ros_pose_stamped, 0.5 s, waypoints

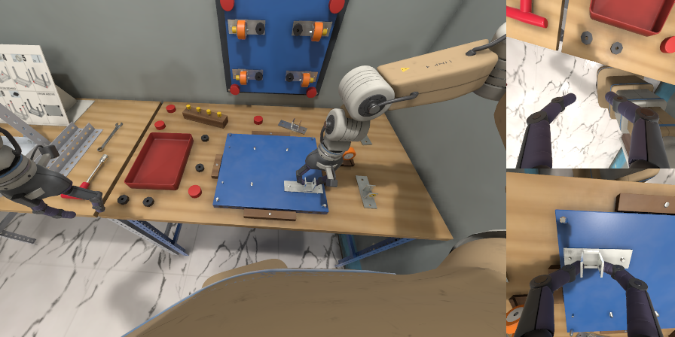R 337 -267 61, 3 5 -100, 31 95 5, 23, tips 0 -18 144, 0 21 146. L 348 320 154, 0 0 -100, 0 -100 0, 45, tips 0 31 146, 0 -30 146. Base. Camera 91 -18 555, 56 -14 -81, -25 -97 0
right_pose: {position: {x: 0.3368, y: -0.2673, z: 0.0611}, orientation: {x: 0.156, y: 0.987, z: 0.026, w: 0.011}}
right_gripper: {position: 0.0229}
right_thumb: {thumb_x: 0.0000, thumb_y: -0.0182, thumb_z: 0.1440}
right_index: {index_x: 0.0000, index_y: 0.0213, index_z: 0.1460}
left_pose: {position: {x: 0.3476, y: 0.3199, z: 0.1537}, orientation: {x: -1.000, y: 0.000, z: 0.001, w: 0.001}}
left_gripper: {position: 0.0447}
left_thumb: {thumb_x: 0.0000, thumb_y: 0.0310, thumb_z: 0.1461}
left_index: {index_x: 0.0000, index_y: -0.0303, index_z: 0.1462}
base: {forward: 0.0000, left: 0.0000, turn_left: 0.000}

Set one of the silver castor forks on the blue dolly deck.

right_pose: {position: {x: 0.3369, y: -0.2679, z: 0.0639}, orientation: {x: 0.156, y: 0.987, z: 0.026, w: 0.011}}
right_gripper: {position: 0.0279}
right_thumb: {thumb_x: 0.0000, thumb_y: -0.0219, thumb_z: 0.1442}
right_index: {index_x: 0.0000, index_y: 0.0248, index_z: 0.1463}
left_pose: {position: {x: 0.3475, y: 0.3202, z: 0.1536}, orientation: {x: -1.000, y: 0.000, z: 0.001, w: 0.001}}
left_gripper: {position: 0.0448}
left_thumb: {thumb_x: 0.0000, thumb_y: 0.0316, thumb_z: 0.1456}
left_index: {index_x: 0.0000, index_y: -0.0301, index_z: 0.1470}
